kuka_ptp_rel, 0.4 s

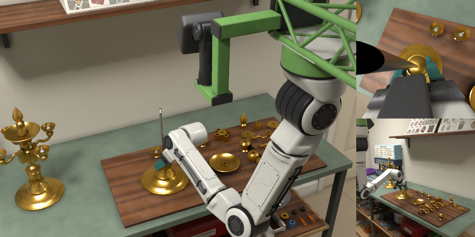R joints -92 16 73 108 -6 -75 -16, 808 204 94, 53 30 -79, 50 -87 0, 53. Torso joints 597. Base. Camera -322 543 1035, 79 -28 -54, -36 -93 -4

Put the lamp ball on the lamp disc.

GRIP(63.7)
